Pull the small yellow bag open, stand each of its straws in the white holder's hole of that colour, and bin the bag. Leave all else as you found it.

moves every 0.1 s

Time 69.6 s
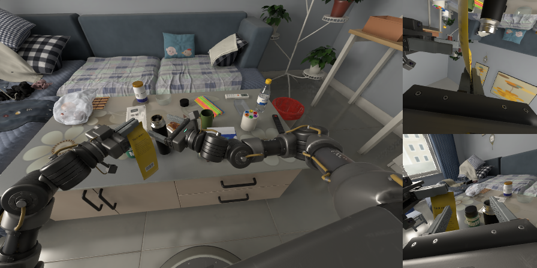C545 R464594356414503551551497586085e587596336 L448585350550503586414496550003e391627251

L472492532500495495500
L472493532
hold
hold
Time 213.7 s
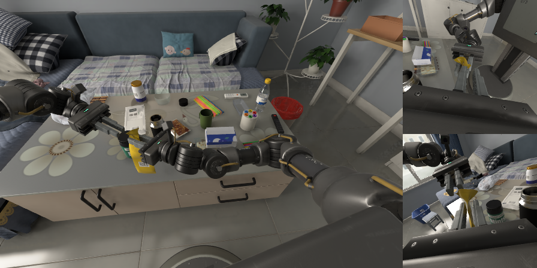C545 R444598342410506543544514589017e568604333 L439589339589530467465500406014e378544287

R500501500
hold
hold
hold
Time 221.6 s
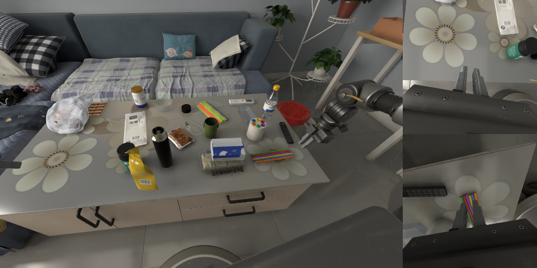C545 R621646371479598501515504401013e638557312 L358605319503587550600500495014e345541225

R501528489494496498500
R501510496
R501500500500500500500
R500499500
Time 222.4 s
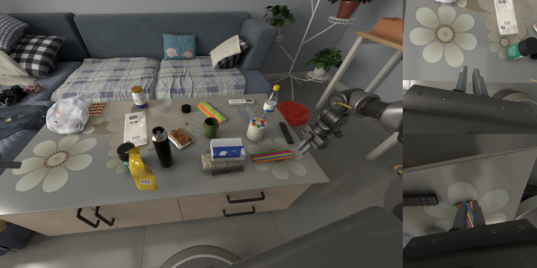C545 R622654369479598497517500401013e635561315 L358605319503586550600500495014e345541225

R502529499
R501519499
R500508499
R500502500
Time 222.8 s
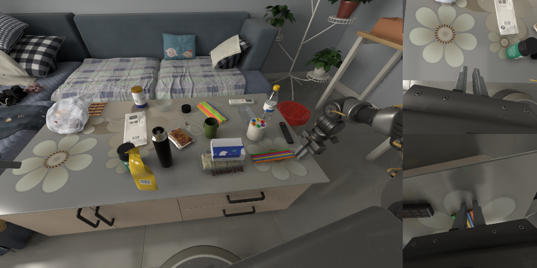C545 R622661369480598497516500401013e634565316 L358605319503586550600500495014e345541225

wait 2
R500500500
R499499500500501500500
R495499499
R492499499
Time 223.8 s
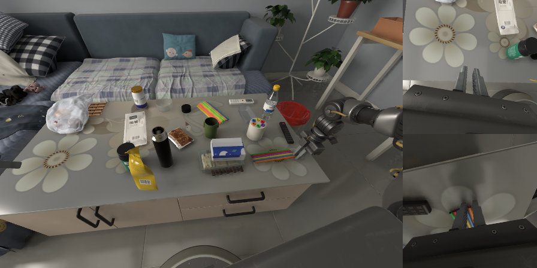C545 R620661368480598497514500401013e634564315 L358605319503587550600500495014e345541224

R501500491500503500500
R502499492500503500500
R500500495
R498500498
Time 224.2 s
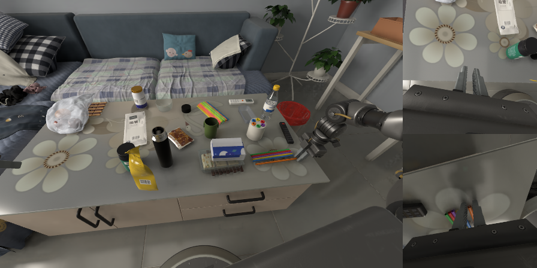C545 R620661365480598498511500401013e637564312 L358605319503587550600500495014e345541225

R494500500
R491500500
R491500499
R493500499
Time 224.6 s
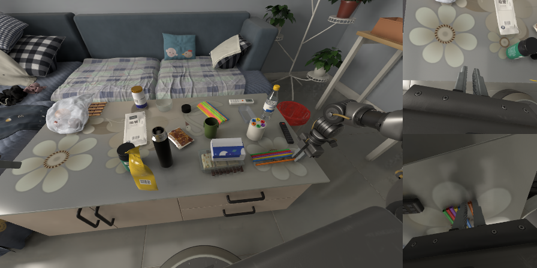C545 R617661365480598498511500401013e637564312 L358605319503587550600500495014e345541225

hold
hold
hold
R500499499499497500500
R500499498500495500500
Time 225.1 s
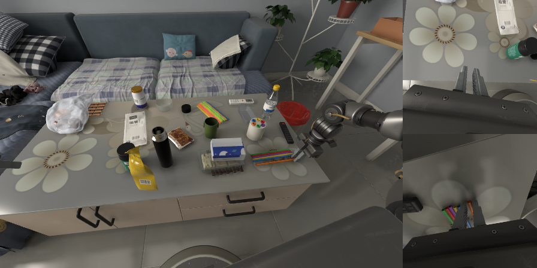C545 R617661365480598497512500401013e637564312 L358605319503587550600500495014e345541225

R500500499500496500500
hold
hold
hold
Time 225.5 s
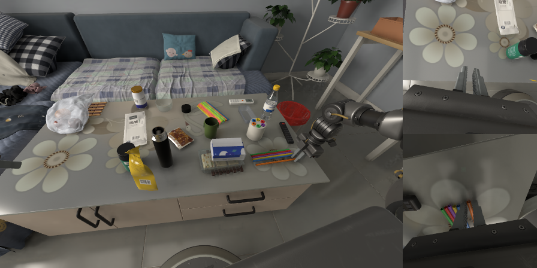C545 R617661364480598497515500401013e637564313 L358605319503587550600500495014e345541225

R499499500500500500496
hold
R500500500
hold
hold
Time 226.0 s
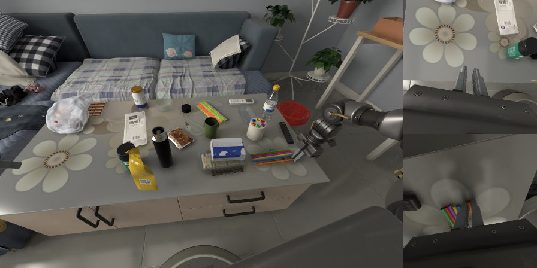C545 R616661364480598497516500401009e637564313 L358605319503587550600500495014e345541225

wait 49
R500500500500500500505
hold
hold
hold
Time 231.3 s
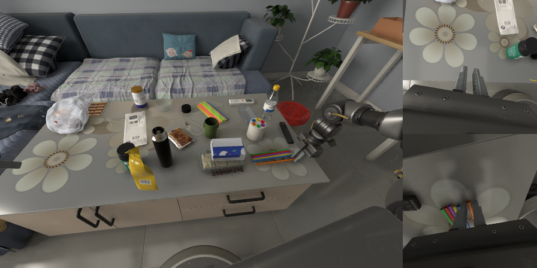C545 R616661364480598497515500401014e637564313 L358605319503587550600500495014e345541225

hold
hold
R500500500500500500495
hold
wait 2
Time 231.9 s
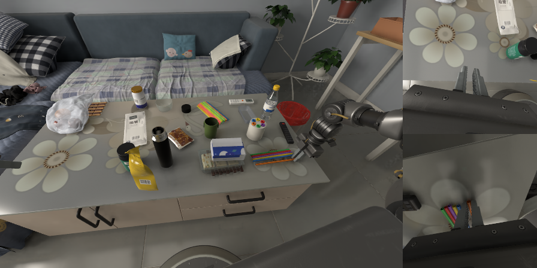C545 R616661364480598497516500401008e637564313 L358605319503587550600500495014e345541225

hold
hold
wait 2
R500485502e502491499
R499471507501497500500e501484500
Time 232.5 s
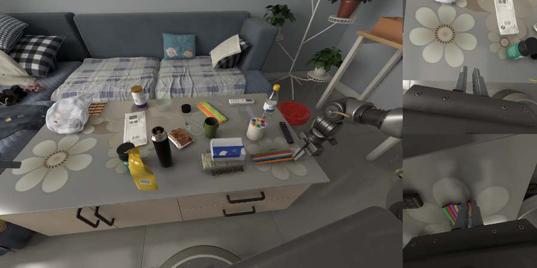C545 R616657365480598497516500401008e637562312 L358605319503587550600500495014e345540224

R495463525507488497500
R490463544512478493500
R483464554515472491500
R478462553516471491500
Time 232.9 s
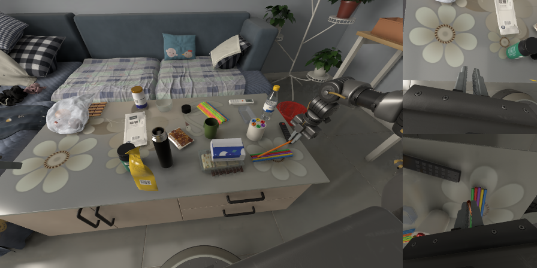C545 R612643382488599508546513412008e632557318 L358606319503587550600500495014e345541224

R473460549516472491500
R469459546516472491500
R464459541516471490500
R461458536516471490500
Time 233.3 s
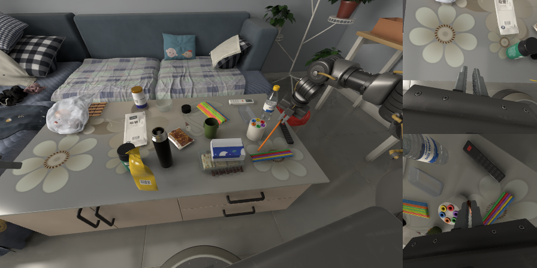C545 R598626400494596527579521442008e625551325 L358606319503587550600500495014e345541224

R458458529516472491500e489482508
R457459523516472492500e492483505
R454460516516471491500e495484502
R454462510516471491500e496485501
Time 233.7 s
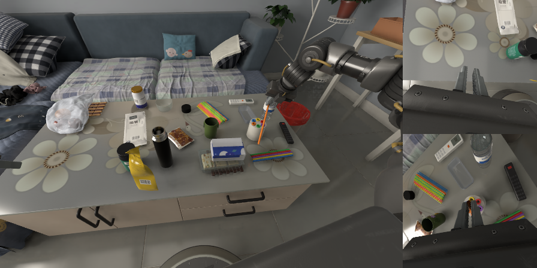C545 R580609409491589545597518483008e621543328 L358605319503587550600500495014e345541224

R452463504516471492500
R454466498516471492500
R455468492516471492500
R460473489515474492500
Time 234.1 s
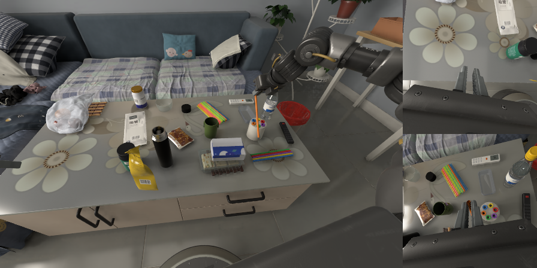C545 R561594408480579558596505527008e621539328 L358605319503587550600500495014e345540225

R475483491509483495500
R490494496
hold
hold
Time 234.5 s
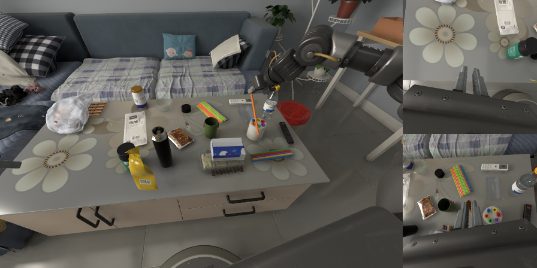C545 R557592406476576560593500537008e622538327 L358605319503587550600500495014e345540224

R500500500500500500500
hold
R504493500506500502500
R512480501517500507500
R519472499526500510500
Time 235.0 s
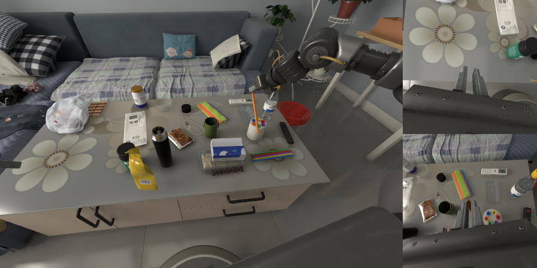C545 R559588406474569567593500537008e627540323 L358605319503587550600499495014e346540224

R522472496529500512500
R521478494529500512500
R521485491528500511500
R519496491523500509500
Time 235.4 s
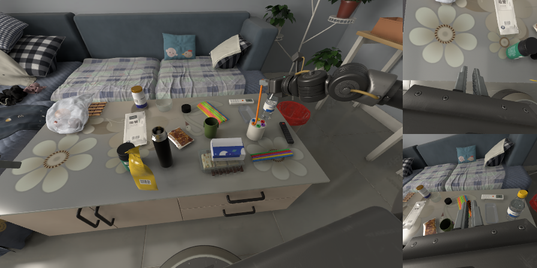C545 R567579404466534588593500537008e643551305 L358605319503587550600499495014e345540225

R514511496514500506500
R506518501
R501514502
hold
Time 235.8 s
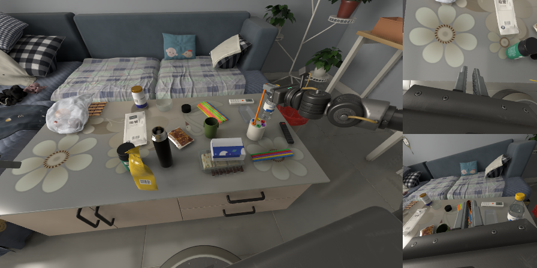C545 R570584403464521591593500537008e645555301 L358605319503587550600500495014e345540224

hold
hold
R499502500500501500500
R499503500
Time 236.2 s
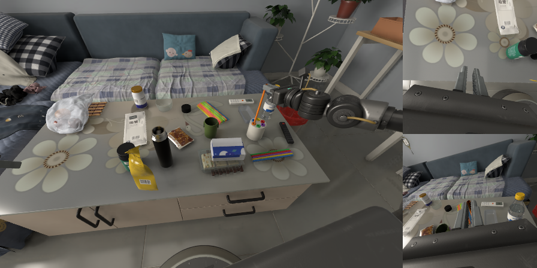C545 R570584403465521591593500536008e645555301 L358605319503587550600500495014e345540225

R499503500
R500503500
R500505500
R500506500
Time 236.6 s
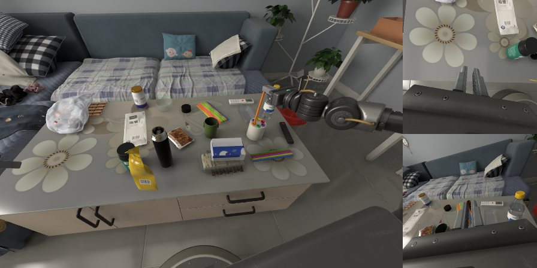C545 R570586403465521591593500536008e645556302 L358605319503587550600500495014e345540225

R500506500
R500506499
hold
hold
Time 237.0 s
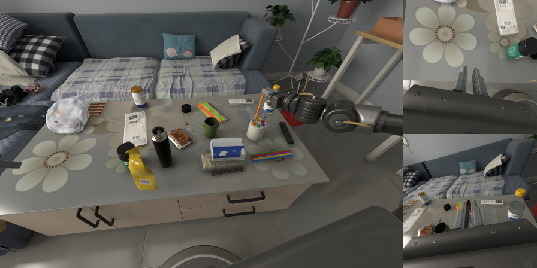C545 R570588403465521591593500536008e645557302 L358605319503587550600500495014e345540225

hold
hold
R500519501
R500538501
R500549500
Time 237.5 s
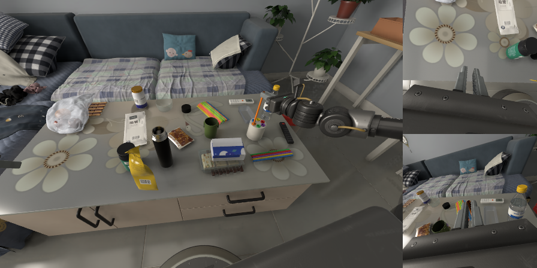C545 R570596404465521591593500536008e643559304 L358605319503587550600500495014e345540225

R501544500
R500529499
hold
R500501500
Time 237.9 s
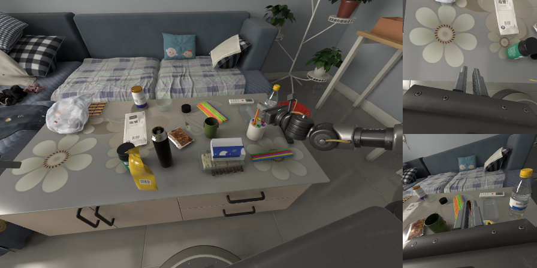C545 R570608403465521591593500536008e641564307 L358605319503587550600500495014e345540224

hold
hold
R500500500500500500505
hold
hold
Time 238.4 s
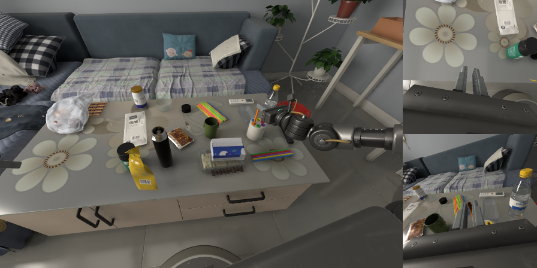C545 R570608404465521591593500536013e641564307 L358605319503587550600500495014e345540225

hold
hold
hold
R504496492
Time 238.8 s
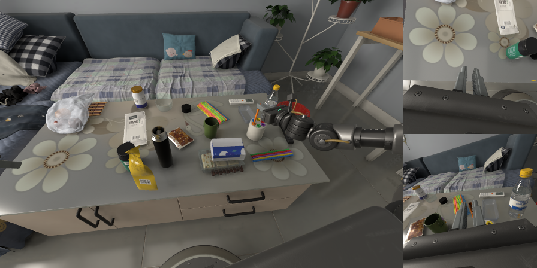C545 R570608403465521591593500536013e641564307 L358605319503587550600500495014e345540225

R512490478499501500500
R519493472494506503500
R523504478485513509500
R524517487479518512500
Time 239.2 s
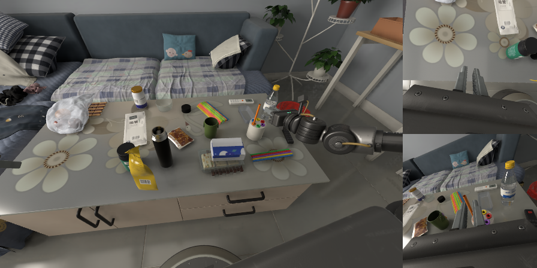C545 R578607394474531591596511524013e646560299 L358605319503587550600500495014e345540225

R525523491476521513500
R525525491476521513500
R527525490476521513500
R530527488476521513500
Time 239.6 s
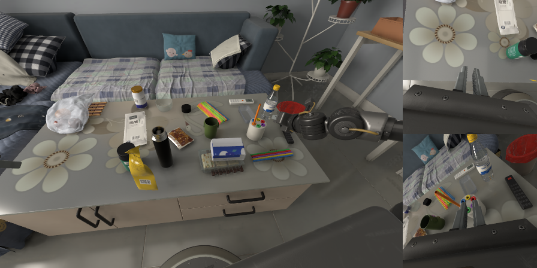C545 R588617390491557582594532488013e647557298 L358605319503587550600500495014e345540225

R532530486476522513500
R534533485475522513500
R533533484475521513500
R533534484475521514500
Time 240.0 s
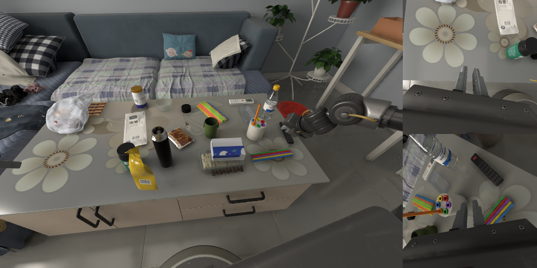C545 R602630384500580560578538450013e646556301 L358605319503587550600500495014e345540225

R532533483476522513500e495498510
R532532483476522513500e494497511
R531530483476521513500e493500511
R527527484476520513500
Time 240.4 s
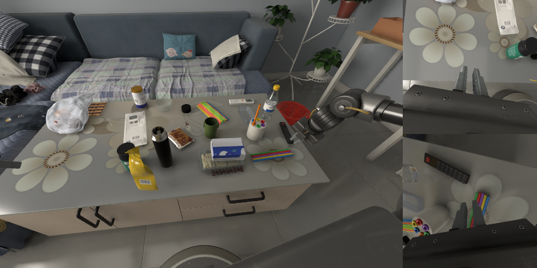C545 R615643377496595530551528419013e643556304 L358605319503587550600500495014e345540225

R521522486476521513500
R514515489476521513500
R511512490476521513500
R507508493481516510500
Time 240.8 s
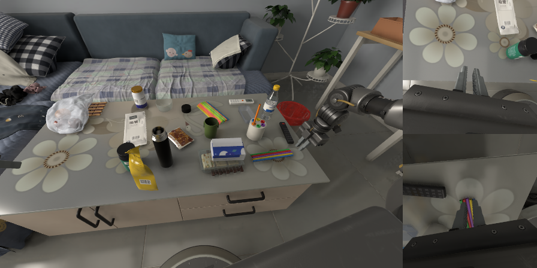C545 R621650373482598500521504402013e636558314 L358605319503587550600500495014e345540225

R503504497491509505500
hold
R501500499500500500500
hold
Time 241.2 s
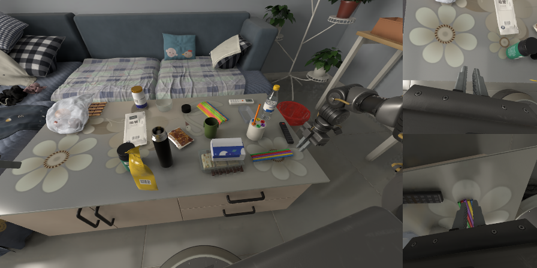C545 R621650372480598497517500401013e633559318 L358605319503587550600500495014e345541225

hold
R501512499
R501524499
R501527499
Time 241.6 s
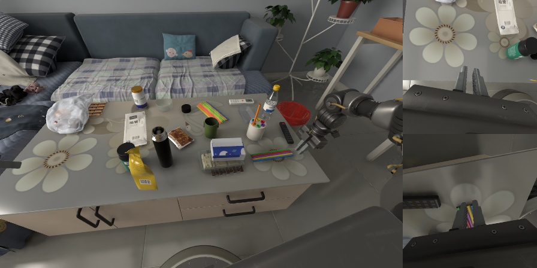C545 R621656372480598496517500402013e632562318 L358605319503587550600500495014e345540225

R500521499
R494511498
R488503497
R489499499
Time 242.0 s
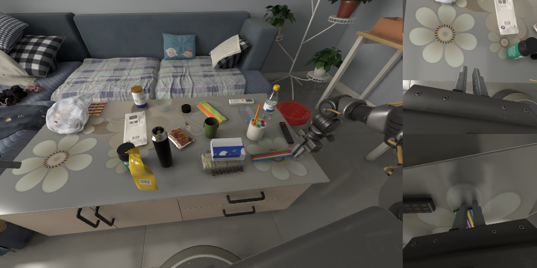C545 R618661371480598497517500402013e631564318 L358605319503587550600500495014e345540225

R495499499
R500500495500501500500
R502500492
R502500491
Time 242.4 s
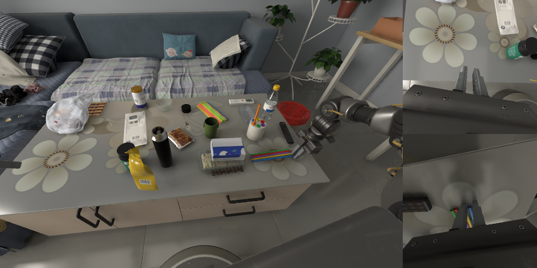C545 R618660369480598497516500401013e633564317 L358605319503587550600500495014e345540225

R502500492
R500500495
R498500498
R494500499
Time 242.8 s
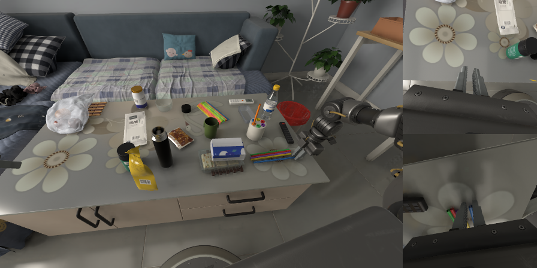C545 R618661367480598497517500401013e635564315 L358605319503587550600500495014e345540225

R491500499
R491499499
R493500499
R496500499
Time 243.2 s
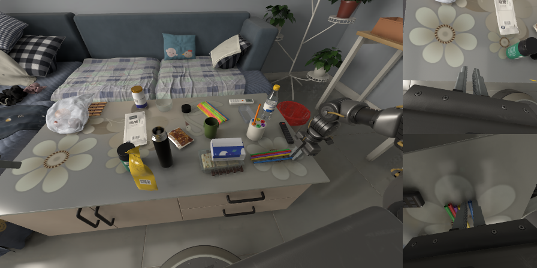C545 R615661367480598497517500401013e635564315 L358605319503587550600500495014e345540225

hold
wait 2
R501500500500501500496
hold
R500500500500500500500
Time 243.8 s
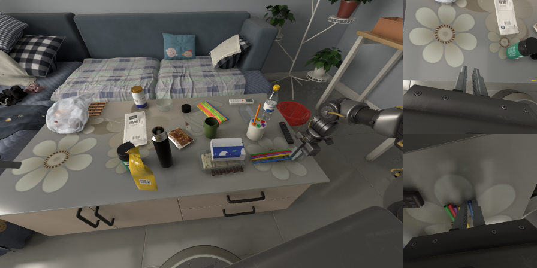C545 R615661367480598497516500401008e635564315 L358605319503587550600500495014e345540225

hold
hold
hold
hold
hold
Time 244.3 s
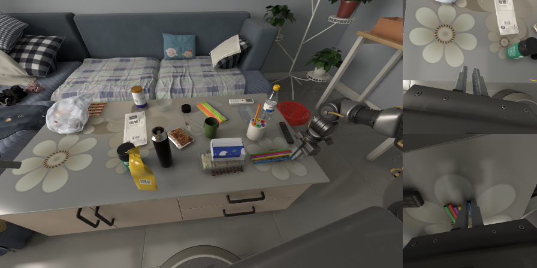C545 R615661367480598497516500401008e635564315 L358605319503587550600500495014e345540225

R500485500
R500469502501499500500
R499452513506495497500
R497444523511490494500
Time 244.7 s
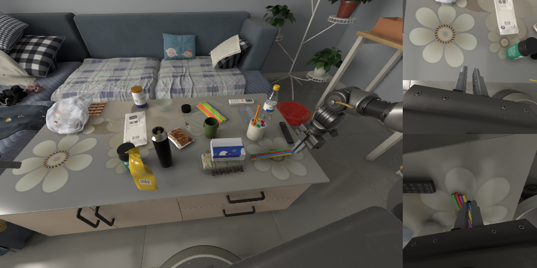C545 R614647370482598501521505402008e637560313 L358605319503587550600500495014e345541225

R495438529513488492500e502475498
R494437529514487492500e501476500
R492436528514487492500e499472501 Le500500500
R491437526514488492500e497467501
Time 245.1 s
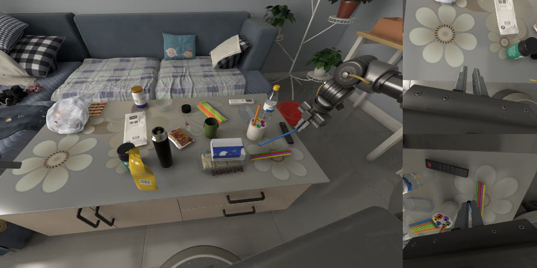C545 R612621381492598519539520410008e638550312 L358605319503587550600500495014e345541225

R490435525514488491500e496463500
R489435523514487491500e495463499
R487435524515487491500e494469500
R486436526516486491500
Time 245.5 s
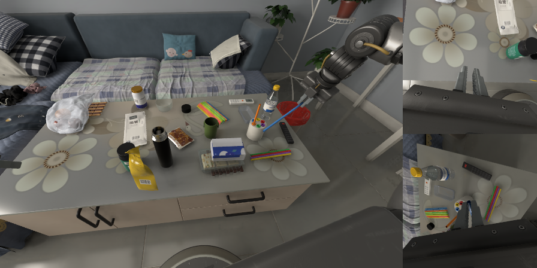C545 R607595391499593538558532425008e636535312 L358605319503587550600500495014e345541225

R483439528517485491500
R480441530518483490500
R476446528521482488500
R472452523523480487500
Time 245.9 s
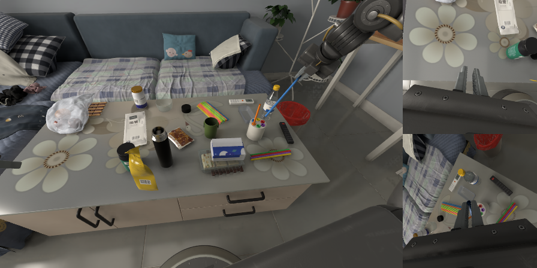C545 R598571403500579561579538451008e633528313 L358605319503587550600500495014e345541225

R470458519524479487500
R470463516523479487500
R470469514524479487500
R470474511524479487500
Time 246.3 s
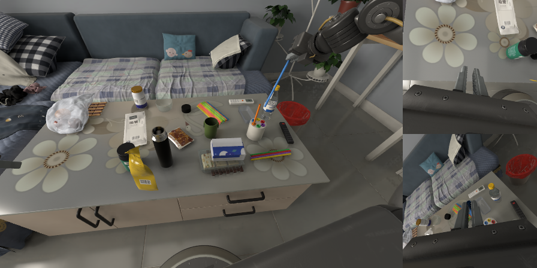C545 R586557409491556583595531490008e635529311 L358605319503587550600500495014e345541225

R472480506524479487500
R473484502524479487500
R474492497524478487500
R476501493522479488500
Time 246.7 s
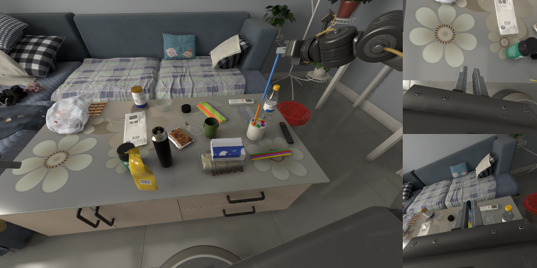C545 R575551410473530592596509525008e641538307 L358605319503587550600500495014e345541225

R485523495516485492500
R493544500510492496500e508521491
R499561503504497499500e503517498
R500564502
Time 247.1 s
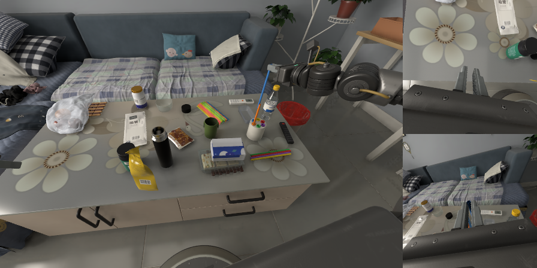C545 R572570409465521591593500536008e644546303 L358605319503587550600500495014e345541224

R501557500
R500542499
R500522499
hold
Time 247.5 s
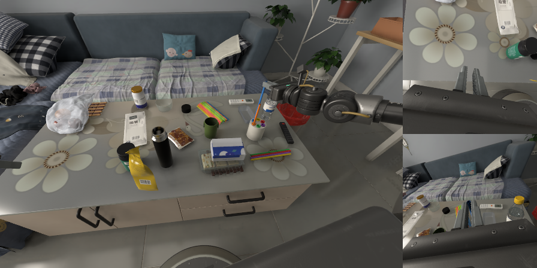C545 R572584409465520591593500536008e643551305 L358605319503587550600500495014e345541224

R500500500
hold
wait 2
R500501501
R499503502500499499500
